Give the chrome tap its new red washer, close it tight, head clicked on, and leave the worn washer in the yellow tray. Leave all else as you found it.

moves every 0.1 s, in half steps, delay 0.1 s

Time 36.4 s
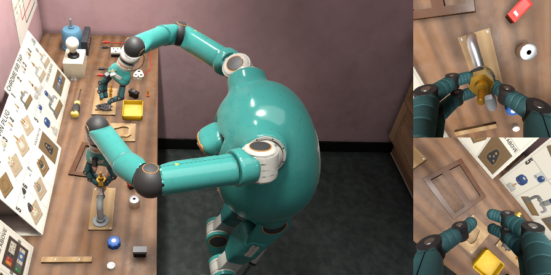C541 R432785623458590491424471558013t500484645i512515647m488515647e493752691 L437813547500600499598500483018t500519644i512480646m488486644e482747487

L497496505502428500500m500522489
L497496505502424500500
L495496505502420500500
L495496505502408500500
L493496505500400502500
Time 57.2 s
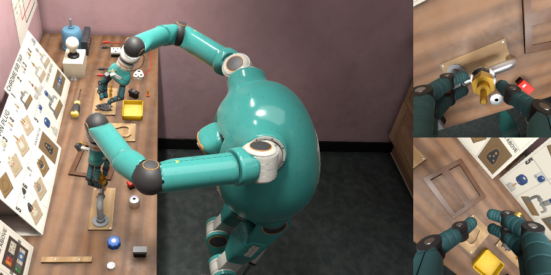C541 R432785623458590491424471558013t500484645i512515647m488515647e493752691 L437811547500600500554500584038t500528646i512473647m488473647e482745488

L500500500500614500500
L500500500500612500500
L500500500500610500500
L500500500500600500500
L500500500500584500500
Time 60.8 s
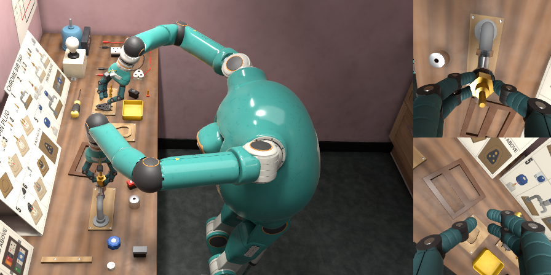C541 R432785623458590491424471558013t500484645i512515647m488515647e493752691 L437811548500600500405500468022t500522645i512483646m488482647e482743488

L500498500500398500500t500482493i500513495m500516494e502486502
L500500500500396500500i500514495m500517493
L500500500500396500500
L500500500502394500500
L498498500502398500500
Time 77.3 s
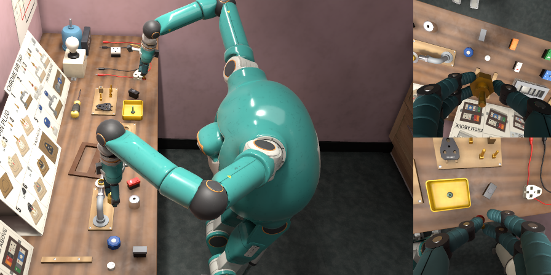C541 R456799688484597517492481598001t500493645i512515647m488507646e531731709 L457770491500600500528500404022t500522645i512483646m488482646e518721450

R476486397498472500500e438554495
R477494395500472500500
R475498393500474500500
R477502393500476500500
R479502394500476500500
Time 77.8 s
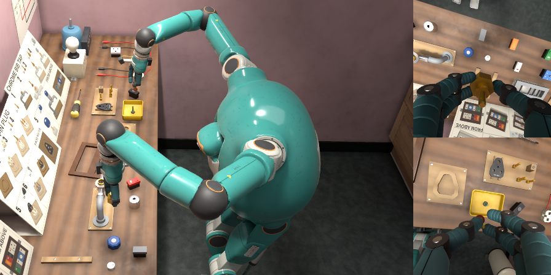C541 R450796659480597512468482593001t500493645i512515647m488507646e512747705 L457770491500600500528500404022t500522645i512483646m488482646e518721450

R481500396498476500500
R481500394498476500500
R483500392500476500500
R485502395500476500500
R485500395500476500500e436496434
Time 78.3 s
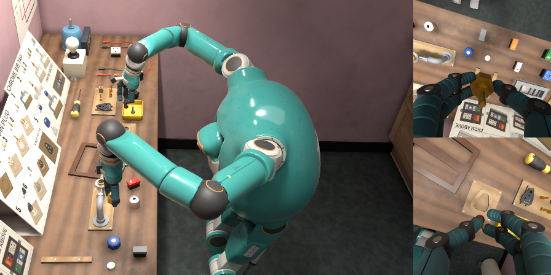C541 R445796630478597507447482583001t500493645i512515647m488507646e491757689 L457770491500600500528500404022t500522645i512483646m488482646e518721450

R485500393500474500500e441488431
R487498393498474502500
R489500394498474500500
R491502394500474500500
R491500394500474502500
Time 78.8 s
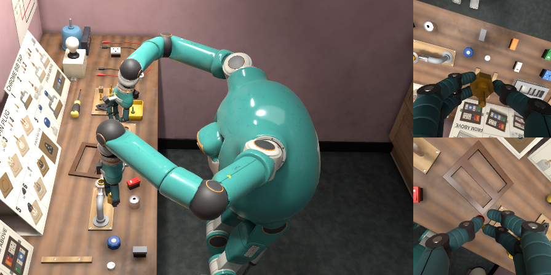C541 R442796601477597502429482568001t500493645i512515647m488507646e476756668 L457770491500600500528500404022t500522645i512483646m488482646e518721450

R493500394498474502500
R494500392498474500500
R492500392500474500500
R491500394500474502500
R493500394500476502500
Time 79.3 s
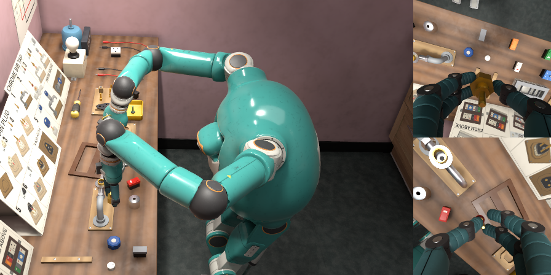C541 R440796572477597496415482549001t500493645i512515647m488507646e469756644 L457770491500600500528500404022t500522645i512483646m488482646e518721450

R493500396500476500500
R492506411498480500500
R494516431498488502500
R494522450
R495522464
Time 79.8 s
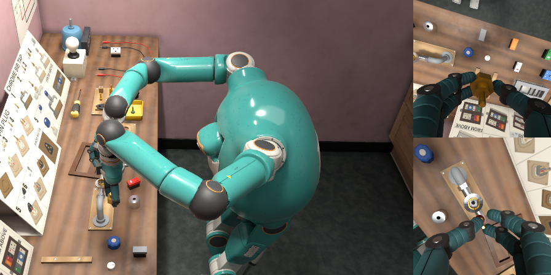C541 R438799548478597492408482534001t500493645i512515647m488507646e468755624 L457770491500600500528500404022t500522645i512483646m488482646e518721450

R498514481
hold
R500500500
hold
hold
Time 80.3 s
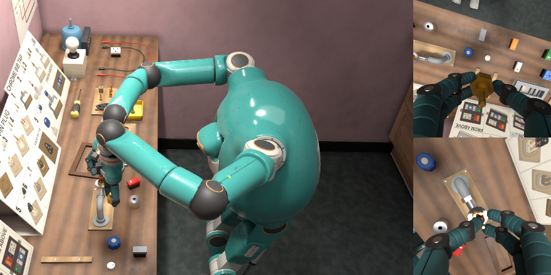C541 R437801545478597492408482534001t500493645i512515647m488507646e468756622 L457770491500600500528500404022t500522645i512483646m488482646e519721450

R500506500
R500510500
R500512502
R500512502
R500512500
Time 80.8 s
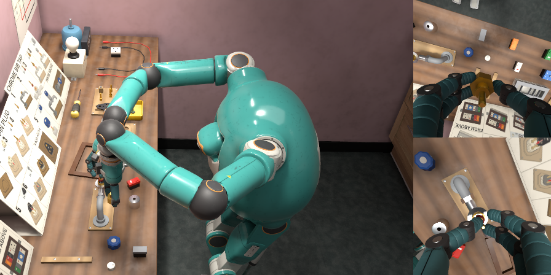C541 R437804545478597492408482534001t500493645i512515647m488507646e469757622 L457770491500600500528500404022t500522645i512483646m488482646e519721450

R502510500
R502512500
R500516500
R500516500
R500514500
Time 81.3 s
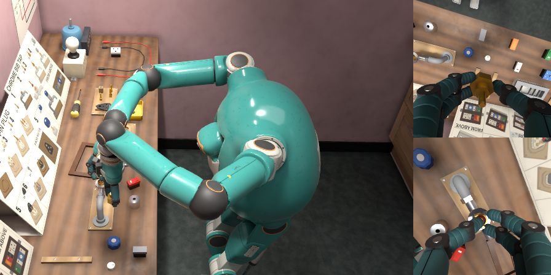C541 R438807545478597492408482534001t500493645i512515647m488507646e469759622 L457770491500600500528500404022t500522645i512483646m488482646e519721450

R500510500
hold
hold
hold
Rt500500499m500498499
Rt500499500m500499500
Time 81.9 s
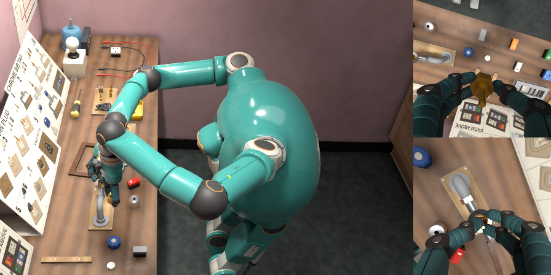C541 R438808545478597492408482534001t500492645i512515647m488508646e469760622 L457770491500600500528500404022t500522645i512483646m488482646e519721450

Rt500499500i500502500m500501500
Rt500498500i500503500m500503500
Rt500497500i500505500m500504500
Rt500492500i500505500m500507500
Ri500502500
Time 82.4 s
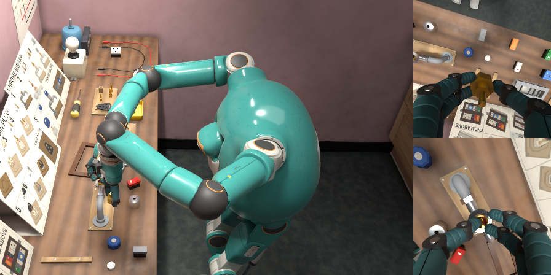C541 R438808545478597492408482534010t500488645i512519647m488512646e469760622 L457770491500600500528500404022t500522645i512483646m488482646e519721450

Ri500498500
hold
Ri500497500
hold
hold
R504484501
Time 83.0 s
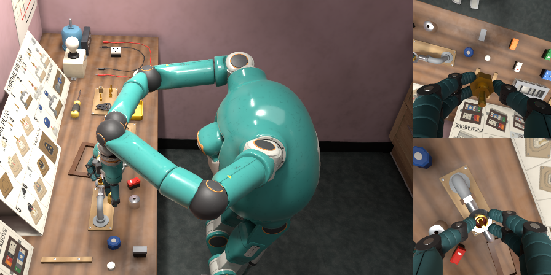C541 R438808545478597492408482534016t500483645i512517647m488516646e469760622 L457770491500600500528500404022t500522645i512483646m488482646e519721450

R507466507e497490504 L500500502
R505458527500502502500 L495504513
R501462553500504502500 L490512529
R496466579497506504500 L482522549
R494474597497510505500 L476530567
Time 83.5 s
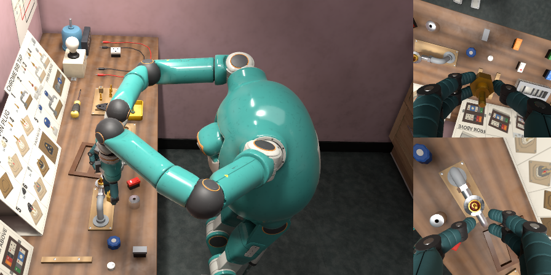C541 R438799555475597491409480537016t500483645i512517647m488516646e468756633 L455772497500600500528500404022t500522645i512483646m488482646e514722453

R493480605496510507500 L472534578e447504540
R491478604496510507500 L471536582e443504548
R491478604497510505500 L470536586e442508551
R491480602497510505500 L471536584e444512556
R491478602497510505500 L471538584
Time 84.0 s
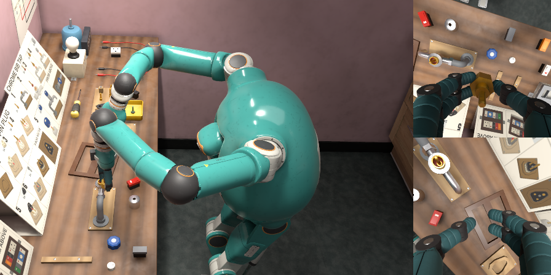C541 R435793584468594490415476546016t500483645i512517647m488516646e473755660 L447782519500600499528499404022t500522645i512483646m488482646e499724466

R491478604499510506500 L471538582
R493480605499510506500 L472538578
R491478602496510507500 L473536572
R492478600496510507500 L476538567
R493480594497510505500 L479538561
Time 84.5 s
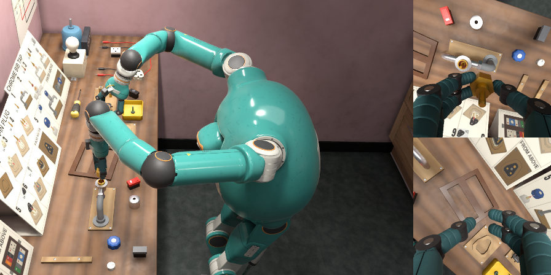C541 R433787612461592491421472555016t500483645i512517647m488516646e486751684 L439793540500600499528499404022t500522645i512483646m488482646e487730482

R493484572497508504500 L484528546
R496490548499504504500 L488520530
R498494522 L493510513
hold
R500500500 L500498500
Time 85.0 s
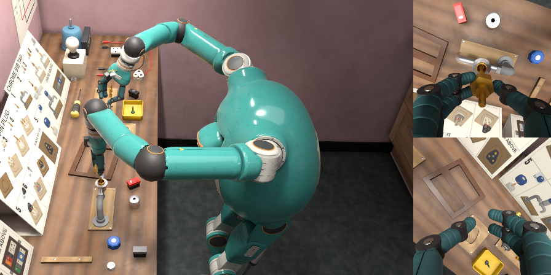C541 R432784623458590491424470558016t500483645i512517647m488516646e493749691 L437797547500600500528500404022t500522645i512483646m488482646e483732489

hold
hold
hold
L502514500
L504530503
L504542503
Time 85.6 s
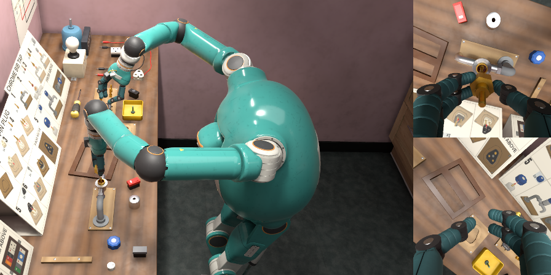C541 R432785623458590491424470558016t500483645i512517647m488516646e493749692 L437801547500600500528500404022t500522645i512483646m488482646e483734489

L502544500
L502540500
L500532500
L500522500
L500514500
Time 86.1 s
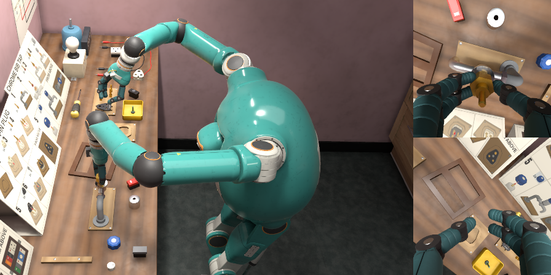C541 R432785623458590491424470558016t500483645i512517647m488516646e493749692 L437810548500600500528500404022t500522645i512483646m488482646e482739489

L500510500
L500508500
L500506500
hold
hold
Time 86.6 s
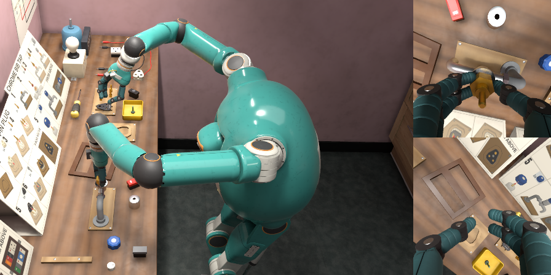C541 R432785623458590491424470558016t500483645i512517647m488516646e493749692 L438812548500600500528500404022t500522645i512484646m488482646e482740489

L500502500500532500500
L500502500500568500500
L500502500500592500500
L498502500498602500500
L498502500498608500500
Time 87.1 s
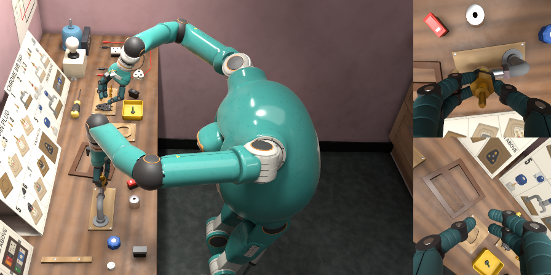C541 R432785623458590491424470558016t500483645i512517647m488516646e493749691 L438812548500600500468500405022t500522645i512484646m488482646e482741489

L500502500500608500500
L500502500500608500500
L500502500498608500500e500500502
L500502502498608500500
L500502502500606500500
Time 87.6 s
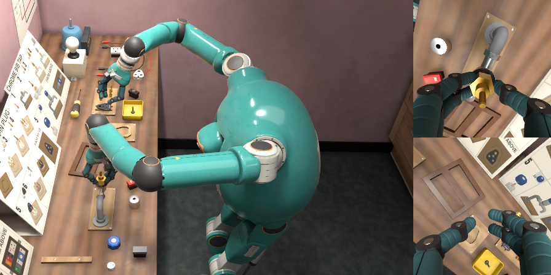C541 R432784623458590491424470558016t500483645i512517647m488516646e493749691 L437812548500600500403500475022t500522645i512484646m488482646e482742488

L500502500500606500500
L500502500500608502500
L500502502500608502500
L500502502500608500500
L502502502498608500500
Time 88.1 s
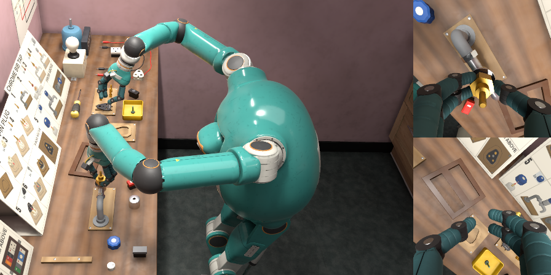C541 R432785623458590491424470558016t500483645i512517647m488516646e493749692 L437812548500600500426500568022t500522645i512484646m488482646e482744488

L502502502498606500500
L502502500498608500500
R500500500 L502502500500608500500
L502502500500606500500
L502502500500606500500
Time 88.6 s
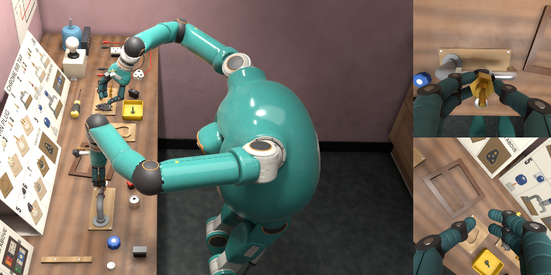C541 R432785623458590491424470558016t500483645i512517647m488516646e493749691 L437812548499600500516500599022t500522645i512484646m488482646e482746488

L502502500498608500500
L502502500498608500500
L502502500500606500500e500498500
L502502498500606500500
L502500498498606500500
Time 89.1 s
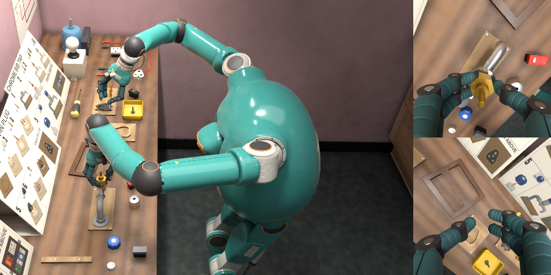C541 R432784623458590491424470558016t500483645i512517647m488516646e493749691 L437812548499600500592500540022t500522645i512483646m488482646e482746488

L500500498498608500500
L500498498498606500500
L500496498500604500500
L500494498500596500500
L500494498498580500500
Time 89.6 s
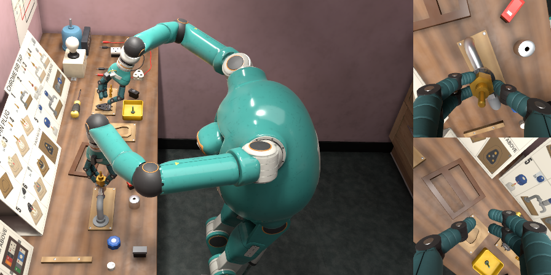C541 R432785623458590491424470558016t500483645i512517647m488516646e493749691 L437812548500600501585500448022t500522645i512483646m488482646e482747487

L500494500498548500500
L500494500500516500500
hold
hold
L500494498t500491497i500506498m500509497
L500492498t500499500i500501500m500501500
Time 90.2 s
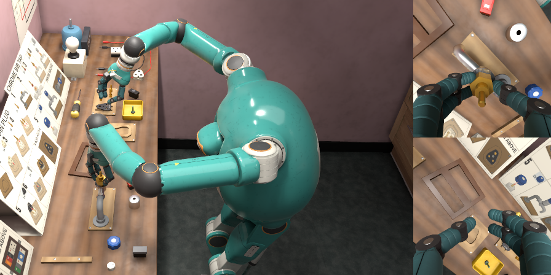C541 R432784623458590491424470558016t500483645i512517647m488516646e493749691 L438812548500600500572500431022t500522645i512483646m488482646e482747488

Lt500502500i500499500m500499500
L498492498t500503500i500498500m500498500
Lt500503499i500496499m500497499
L498500498500494500500t500506499i500492499m500492499
L500500498500466500500t500505500i500491499m500493500
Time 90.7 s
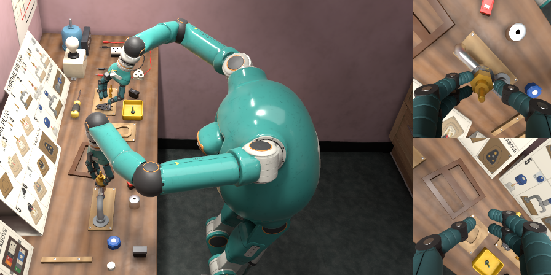C541 R432785623458590491424470558016t500483645i512517647m488516646e493749691 L437810547500600500574500432031t500526645i512478646m488478646e482746487

L500500500500432500500t500502500i500492500
L502502502500408500500i500497500
L502502502500396500500
L500500500500390500500t500500501e500490500
L500500500502388500500
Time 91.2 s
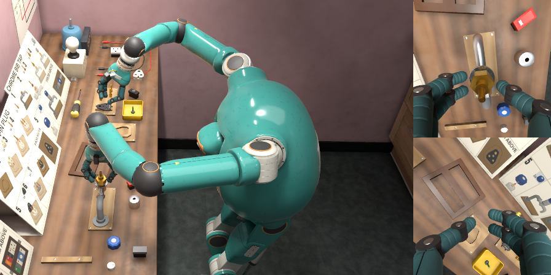C541 R432785623458590491424470558016t500483645i512517647m488516646e493749691 L437810547500600500600500509039t500529645i512472646m488473647e482745488

L500500500502386500500
L500502500500386500500
L500500500500388500500
L500500500502390500500
L500500500502388500500
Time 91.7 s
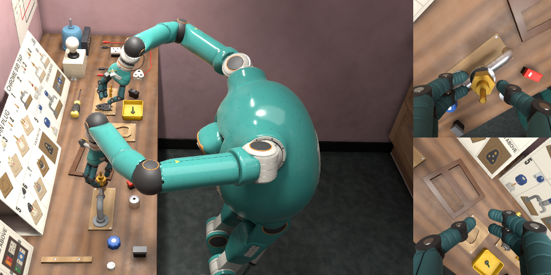C541 R432785623458590491424470558016t500483645i512517647m488516646e493749691 L437810547500600500542500591040t500529646i512472646m488473647e482745488

L500502500500386500500
L500500500500388500500e500490502
L500500500500388500500
L500500500502388500500
L500502500502388500500
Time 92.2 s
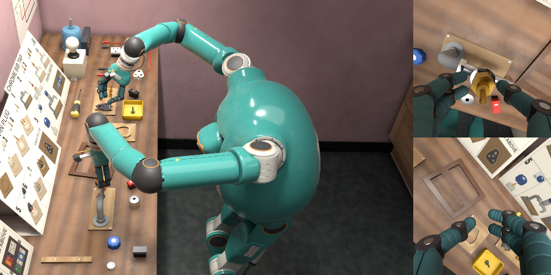C541 R432785623458590491424470558016t500483645i512517647m488516646e493749691 L437811547500600500442500582040t500529646i512472646m488473647e482743488

L500500500500388500500
L500500500500388500500
L500500500502388500500
L500500500502388500500e502488502
L500500500500388500500
